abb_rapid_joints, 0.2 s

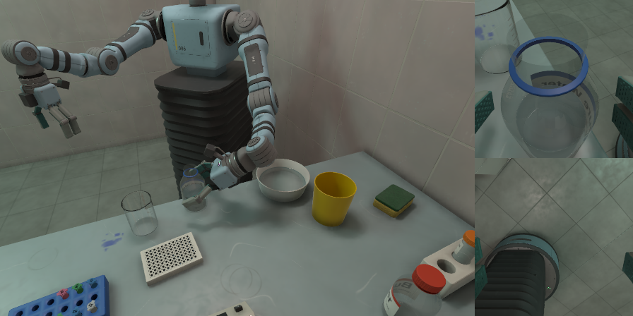R joints 70 0 45 0 -115 0, 553 -212 166, 0 0 -100, 0 -100 0, 120. L joints 41 26 47 75 -88 92, 526 237 62, 28 -78 -56, -94 -34 0, 107. Torso joints 307. Camera 950 590 533, -74 -36 -57, -42 91 -3
T_ROB_R: MoveAbsJ [69.9,0.0,45.2,0.0,-115.1,0.0], vmax, fine, tool0;
T_ROB_R: g_MoveTo 120.0;
T_ROB_L: MoveAbsJ [40.8,25.6,47.2,75.3,-88.1,92.4], vmax, fine, tool0;
T_ROB_L: g_MoveTo 106.7;
Set_torso [307.4];

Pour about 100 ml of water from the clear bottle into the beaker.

T_ROB_R: MoveAbsJ [69.9,0.0,45.1,0.0,-115.0,0.0], vmax, fine, tool0;
T_ROB_L: MoveAbsJ [40.7,25.3,47.0,74.8,-87.5,92.2], vmax, fine, tool0;
